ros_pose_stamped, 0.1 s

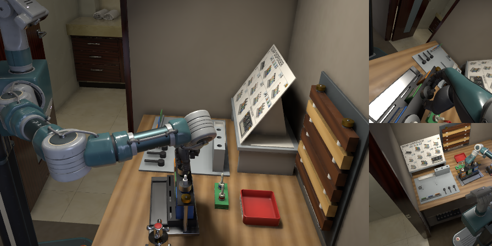R 543 -318 152, 0 1 -100, -2 100 1, 33, tips 15 23 124, 24 71 125, 6 71 125, -9 40 66, -21 39 60. Base. Camera 374 -1135 750, 18 86 -47, 98 -19 2
pose: {position: {x: 0.5429, y: -0.3179, z: 0.1524}, orientation: {x: -0.009, y: 1.000, z: 0.007, w: 0.001}}
gripper: {position: 0.0329}
thumb: {thumb_x: 0.0150, thumb_y: 0.0228, thumb_z: 0.1242}
index: {index_x: 0.0236, index_y: 0.0706, index_z: 0.1253}
middle: {middle_x: 0.0063, middle_y: 0.0706, middle_z: 0.1253}
ring: {ring_x: -0.0095, ring_y: 0.0405, ring_z: 0.0664}
little: {little_x: -0.0211, little_y: 0.0390, little_z: 0.0598}
base: {forward: 0.0000, left: 0.0000, turn_left: 0.000}

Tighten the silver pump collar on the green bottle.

pose: {position: {x: 0.5419, y: -0.3188, z: 0.1520}, orientation: {x: -0.041, y: 0.999, z: 0.005, w: 0.000}}
gripper: {position: 0.0295}
thumb: {thumb_x: 0.0149, thumb_y: 0.0252, thumb_z: 0.1242}
index: {index_x: 0.0236, index_y: 0.0674, index_z: 0.1253}
middle: {middle_x: 0.0063, middle_y: 0.0711, middle_z: 0.1250}
ring: {ring_x: -0.0095, ring_y: 0.0401, ring_z: 0.0656}
little: {little_x: -0.0209, little_y: 0.0390, little_z: 0.0599}
